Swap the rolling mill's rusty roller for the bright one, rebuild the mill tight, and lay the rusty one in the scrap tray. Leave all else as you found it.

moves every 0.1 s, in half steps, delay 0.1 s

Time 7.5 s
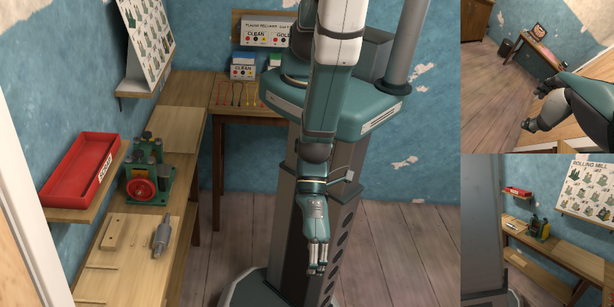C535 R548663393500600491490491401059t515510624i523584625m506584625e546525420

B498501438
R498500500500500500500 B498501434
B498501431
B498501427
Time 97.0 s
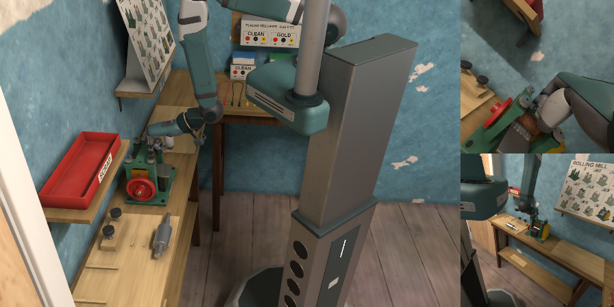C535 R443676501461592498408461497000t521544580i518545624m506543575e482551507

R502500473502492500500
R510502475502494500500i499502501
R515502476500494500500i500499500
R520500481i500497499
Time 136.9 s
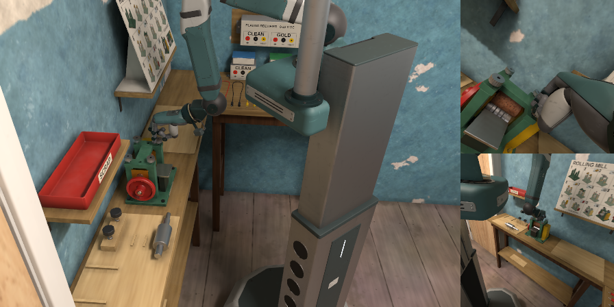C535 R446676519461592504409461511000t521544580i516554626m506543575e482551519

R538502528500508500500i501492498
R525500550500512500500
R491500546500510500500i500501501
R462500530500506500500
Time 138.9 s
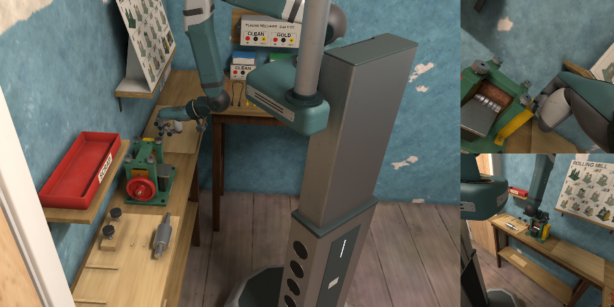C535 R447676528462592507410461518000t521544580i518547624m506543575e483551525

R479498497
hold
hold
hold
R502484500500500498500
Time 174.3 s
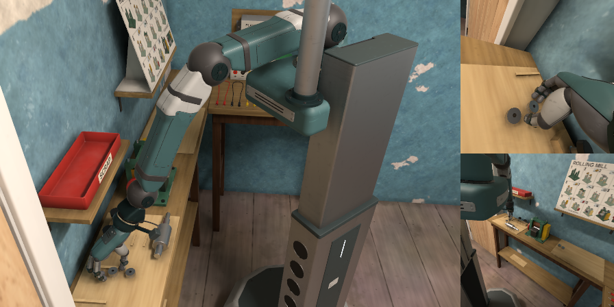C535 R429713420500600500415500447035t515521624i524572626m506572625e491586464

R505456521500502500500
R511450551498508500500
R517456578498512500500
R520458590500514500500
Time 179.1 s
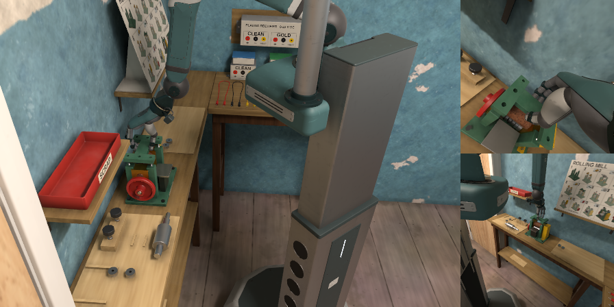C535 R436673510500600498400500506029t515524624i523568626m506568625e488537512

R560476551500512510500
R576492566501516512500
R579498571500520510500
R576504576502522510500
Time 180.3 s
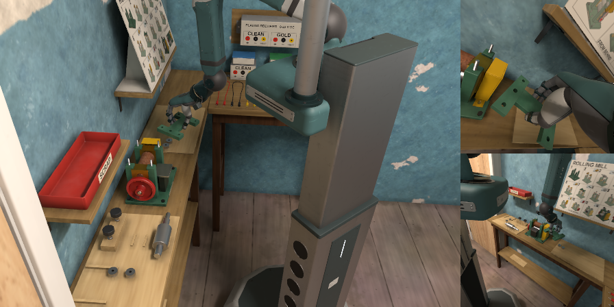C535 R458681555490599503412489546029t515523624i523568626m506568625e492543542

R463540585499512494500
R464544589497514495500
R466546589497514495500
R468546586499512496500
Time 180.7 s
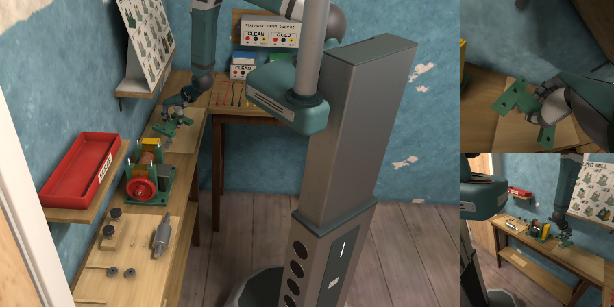C535 R450691574495600501416495555029t515523624i523568626m506568625e493552551

R470548586499510496500
R472548585499510496500
R474544579497510497500
R479542559
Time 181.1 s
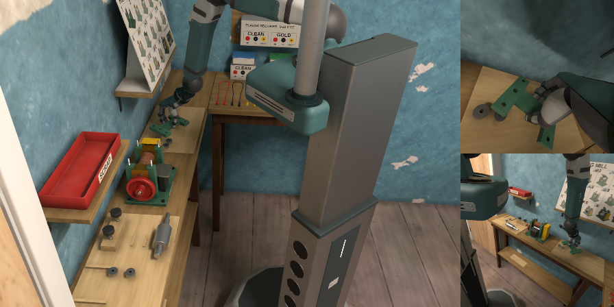C535 R443703592498600499421499561029t515524624i523568626m506568625e494567559

R489540538500504500500
R494530518
R499518504
R502506500
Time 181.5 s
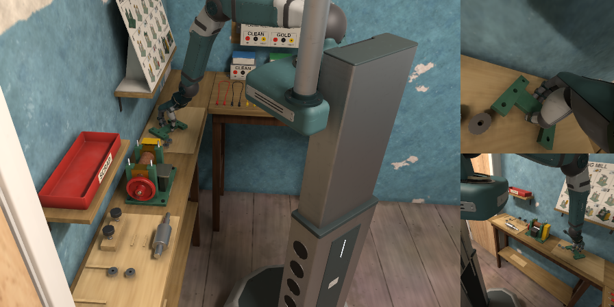C535 R441712599499600498423501564029t515524624i523568626m506568625e496579562

R502498500
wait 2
R500502500t502523493i499488496m500490496
Rt501500500i500499500m500499500
Rt500498500i500502500m500502500
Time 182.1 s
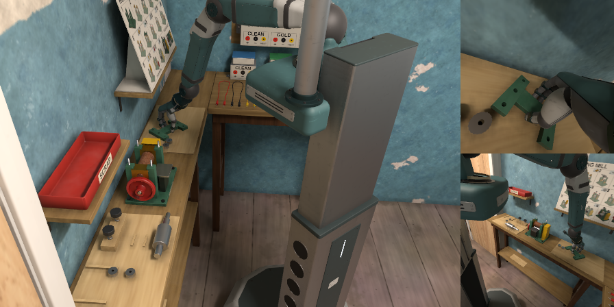C535 R441713599499600499423500564030t515523624i523568626m506568625e496581562

Rt500496500i500504500m500504500
Rt500491500i500511500m500511500
Ri500511500m500512500
Ri500510500
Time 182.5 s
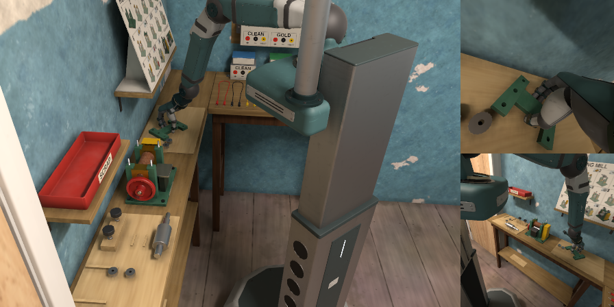C535 R441713599499600499423500563039t515519624i523572626m506573625e496581562

Rt501498499i500506499m501506500
Rt501502500
Rt501507500i500499500m501500500
Rt501517498i500492500m500493499
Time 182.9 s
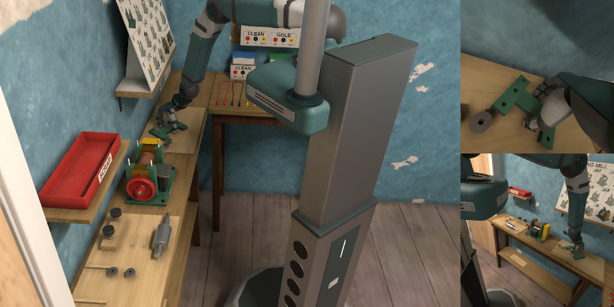C535 R441713599499600499423500563053t515513624i523582625m506581625e496581562

Rt502529494i499485499m500487498
Rt503533490i499482497m499484496
Rt499491501i501501500m500503501
Rt499486502i501505501m500505502
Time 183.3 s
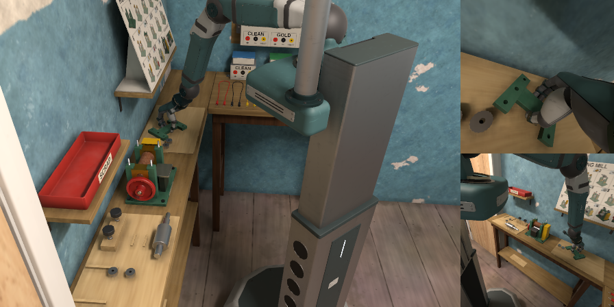C535 R441713599499600499423500563031t516527623i523573625m506573624e496581562

Rt499484502
Rt499489501i500501501m500501501
R501486496t500480499i500510500m500513500
R501464489502498500500t500479498i500512500m500518500
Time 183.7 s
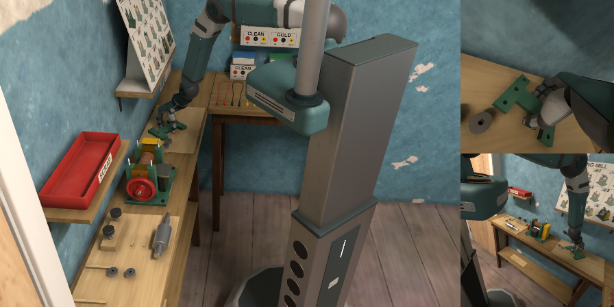C535 R441713599499600499423500563049t515514625i524578626m506577625e496581562

R500452467505492503500t500491499m500513499
R500452434508486506500t500501500m500504500
R501454411510480508500t500506501
R501456405513478509500m500498500
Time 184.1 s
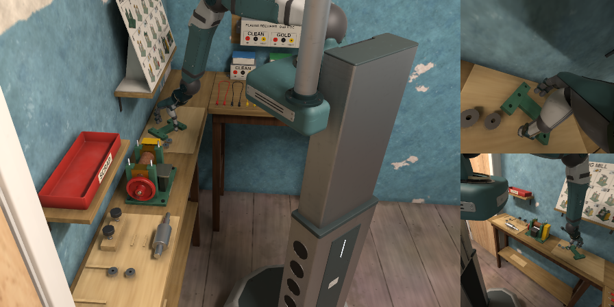C535 R441704592496600502419496559076t515499624i524589626m506592625e494570559

R504456406511478510500
R506458406511480510500
R506464416509482512500
R505470429509484510500
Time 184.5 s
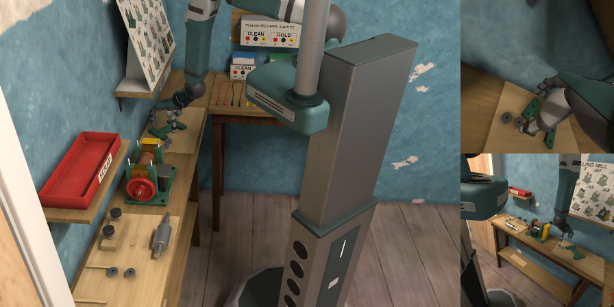C535 R442694572488599510411485544072t515503625i524590626m506590625e490560549

R502472434508484508500
R503470429506482509500
R498468418506480507500
R493468405507474502500
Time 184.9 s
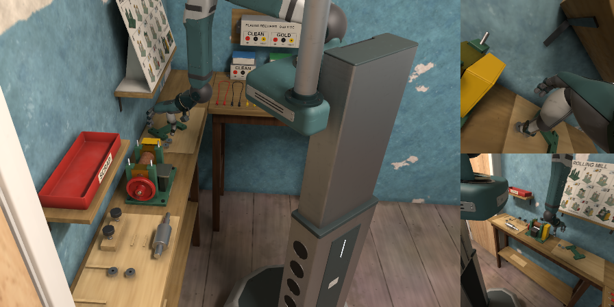C535 R442687557479597515408475531072t515503625i524590626m506590625e487555541

R485472407505474497500
R478480413504474491500
R481498433501480489500
R488520460500488494500
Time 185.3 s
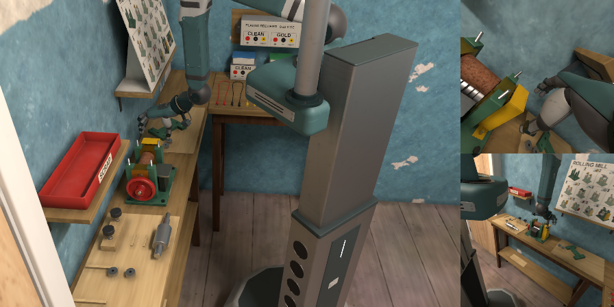C535 R439681537478596515404476511072t515503625i524590626m506590625e485548529

R495530479
R498526492
R500516498500500500500
hold
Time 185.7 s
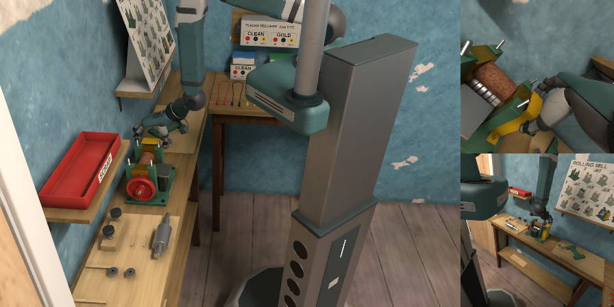C535 R438686532480597514402479506072t515503625i524590626m506590625e483552525

hold
Rm500499501
Rt500503500i500497500m500495501
Rm500495500
Rt500503500i500497500m500495500
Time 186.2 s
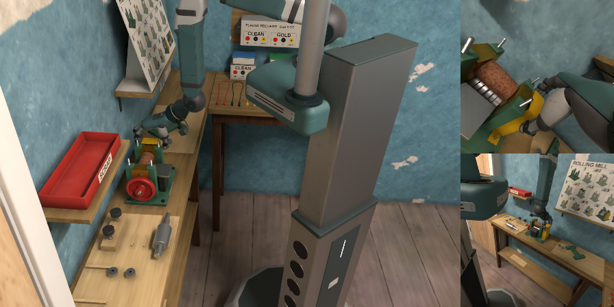C535 R438687532480597514402479506069t515504625i524588626m506588626e483553525

Rt500504500i500497500m500495500
Ri500497500m500495500
Rt500503500i500496500m500495500
Rt500503500i500496500m500499500
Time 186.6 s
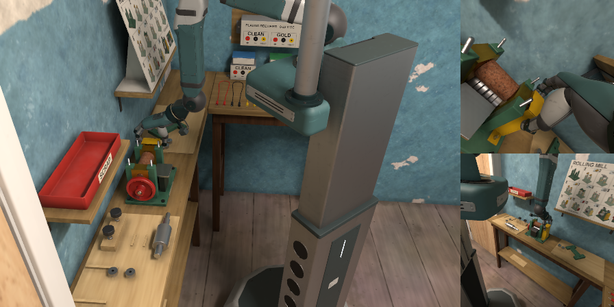C535 R438687532480597514402479506060t515508625i524585626m506582626e483553525

Rt500504500i500496500
Rt500499500i500496500
Ri500495500
Rt500504499i500498499m500497499
Rt501512499i499495499m500494498
Rt501520498i499492499m500490498
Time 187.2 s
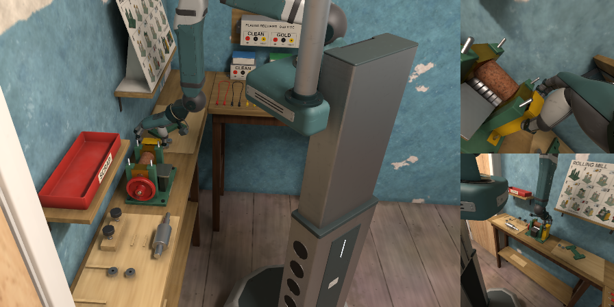C535 R438687532480597514402479506057t515509624i524580625m506581625e483553525

R502500500t501520498i499490499
Rt501521498i499489499m500489498
hold
Ri499489499
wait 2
R500494500
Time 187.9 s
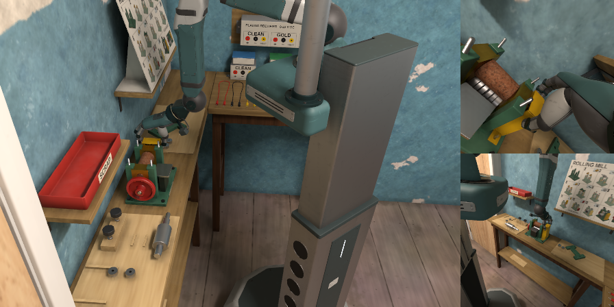C535 R438687532480597514402479506054t515511624i524579625m507580625e483553525

R500482500
R500472500
R500468500
R500476510500502500500
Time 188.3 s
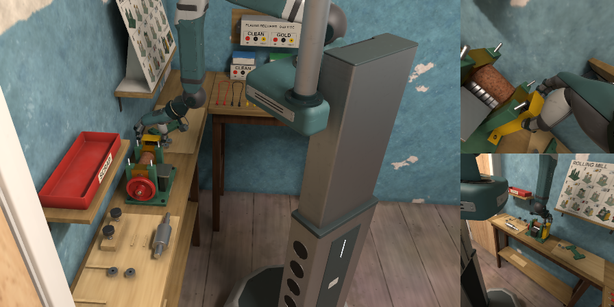C535 R438682531480597514402479506054t515510624i524579625m507579625e484550525

R500484527500506500500
R500494543500510500500
R499500556500512500500
R496510567500514500500
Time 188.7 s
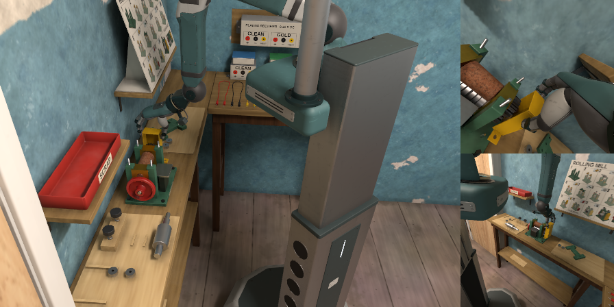C535 R438680538481597515403479511054t515510624i524579625m507579625e485547528

R490520575500514500500
R489530564500512500500
R493536545500508500500
R498534523
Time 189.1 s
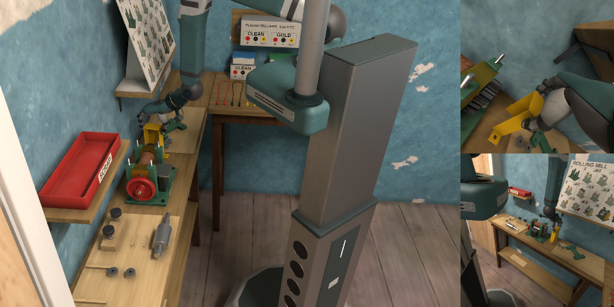C535 R436685552483597516404480521054t515510625i524579625m507579625e486551536

R500524508
R501514504
R500504502
R502500500500500500500
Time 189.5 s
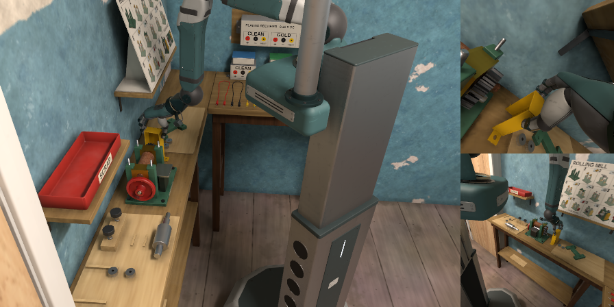C535 R435690554483597517405479522054t515510624i524579625m507580625e485557538

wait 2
Rt501510499i500495499m500495499
Rt500499500i500501500m500501500
Rt500498500i500502500m500502500
Rt500496500i500504500m500504500
Rt500493500i500510500m500509500
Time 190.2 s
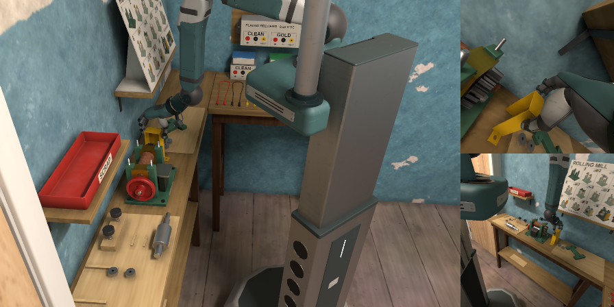C535 R436690554483597517405479522058t515508624i524581625m507582625e485557538

Rm500509500
Rt500498500i500506500m500505500
Ri500501500
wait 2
R500496500
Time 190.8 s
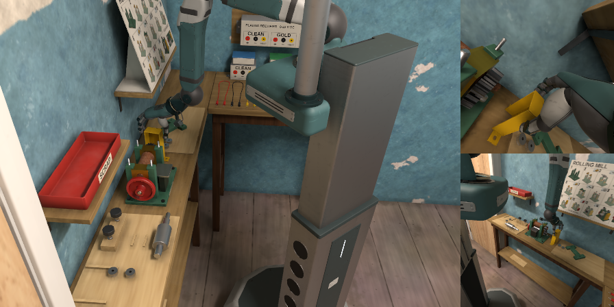C535 R436690554483597517405479522071t515504624i524590626m507590625e485557538

R500478500
R501462496
R501462481499496494500
R502474467498494490500
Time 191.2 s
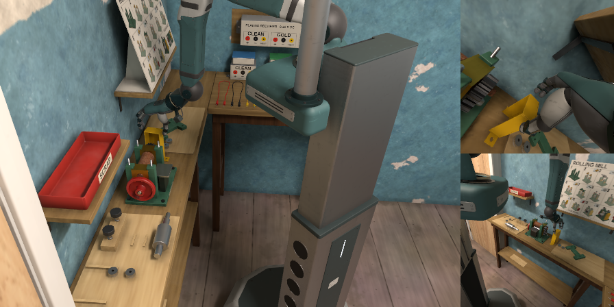C535 R436685553483597517404480521071t515504624i524590626m507590625e486553538

R502486467496494493500
R501494477499496494500
R500498490
hold
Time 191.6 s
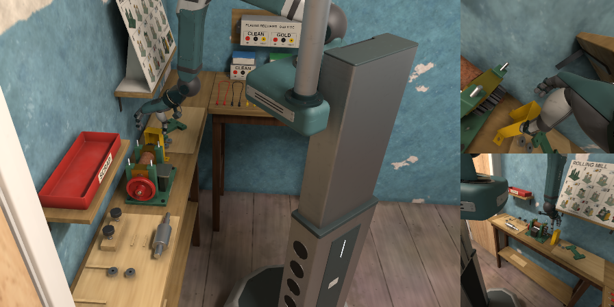C535 R436682547488598514403485517071t515504624i524590626m507590625e487547534

R500500498
R500500498500500500500
hold
hold
Ri500501500m500499500
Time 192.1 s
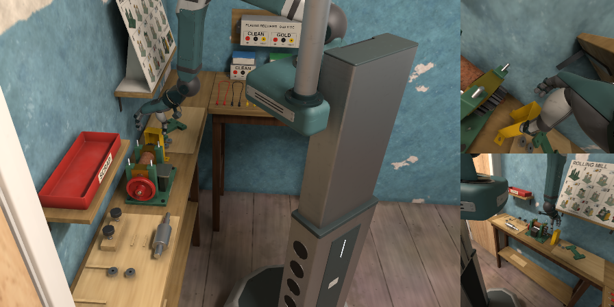C535 R436682547488598514403486517071t515504624i524590626m507590625e487547533

Rt501496500i498505500m499488498
Rt501491500i495511500m498469483
Rt500486499i493514499m499457460
Rt500488499i493510498m501468455
hold
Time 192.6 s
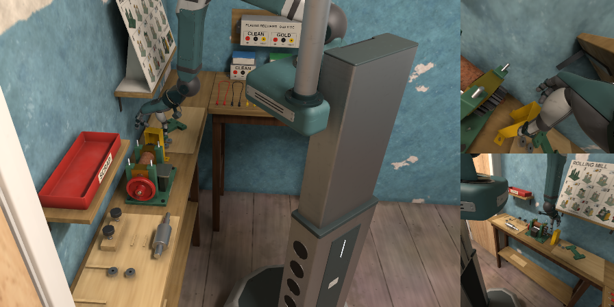C535 R436682547488598514403486517069t515495624i520601625m505558608e487547533

Rt500497499m501497486
Rm500499495
hold
hold
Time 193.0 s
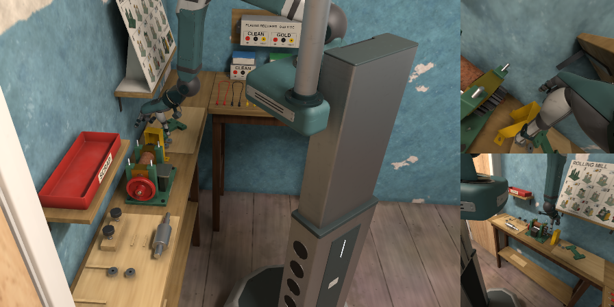C535 R436682547488598514403486517071t515488623i515604624m506543575e487547533

R504500484500498500500t500512501i500492501
R508500467500494502500t500517502i500487501
R509498461500492502500t500515501
R507498461500492502500t500511500i500494499
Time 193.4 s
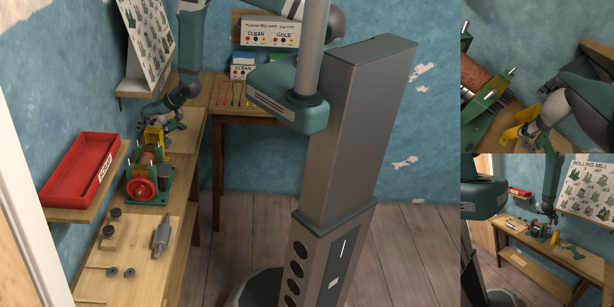C535 R437682542487598514402485514053t515500625i515593627m506543575e486547532

R507496461500492500500t500504500i500494499
R503494462500492498500t500504500i500497500
R500490465499494494500t500502500i500496500
R497490472498494490500t500506500i500497500m500500499
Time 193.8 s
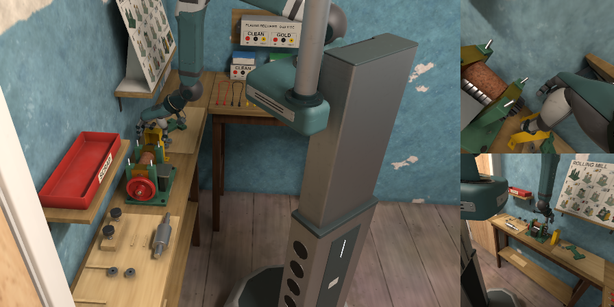C535 R438681534487598513401485508043t515507625i515587626m506543575e485546527

R495492479496496484500t500499500i500501500
R495498489495498481500t500507500i500493500m500500499
R497514495496500484500t500498500i500501500m500500501
R497530497498500490500m500500501
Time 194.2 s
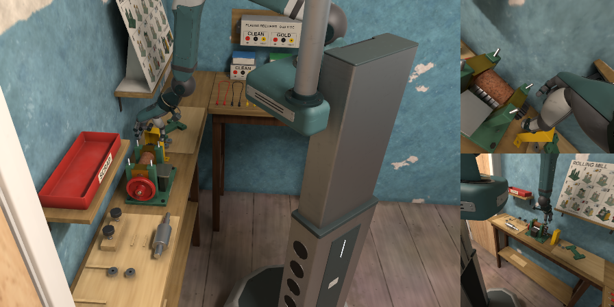C535 R437680531498599510400497506037t515511625i515583626m506543574e486542524

R498538499i500503500
R500538500
R500530500
R502522500
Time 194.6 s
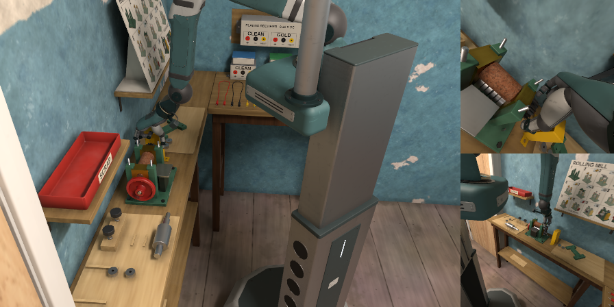C535 R437688530501600509400500506041t515508625i515585626m506543575e484548524

R500510500
hold
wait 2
Rt500505500i500496500
hold
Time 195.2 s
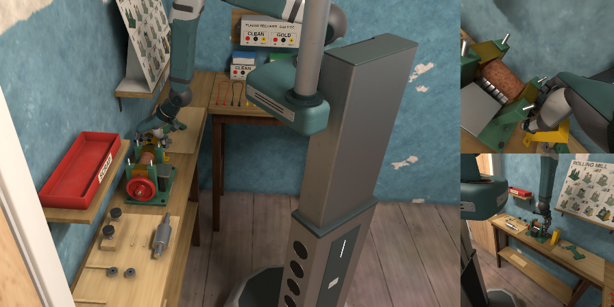C535 R437690530501600509400500506041t515508625i515585626m506543575e483551524

Ri500496500
Rt500504500i500496500
Ri500495500
Rt500503500i500495500
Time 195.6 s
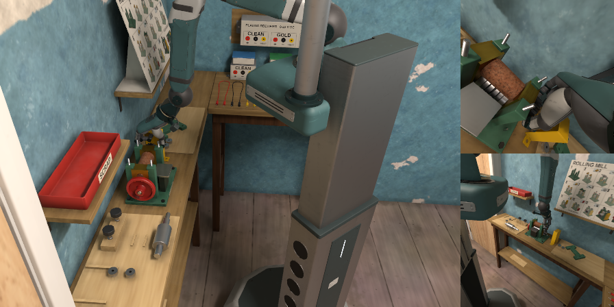C535 R437690530501600509400500506033t515514625i515580626m506543575e483551524

Rt500503500i500495500
Rt500504500i500494500
Rt500504500i500494500
Rt500504500i500494500
